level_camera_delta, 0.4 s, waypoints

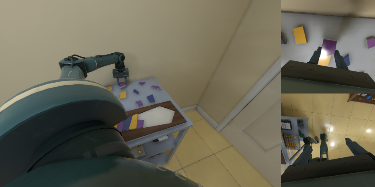R 393 206 -113, 0 100 0, 62 0 -78, 110. L -143 443 645, -1 100 0, 99 1 15, 43. Base. Head 52 40. Camera 502, 0 64 77, 100 0 0

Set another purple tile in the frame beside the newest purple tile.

R500500500 L530500440499585499489 B500499500
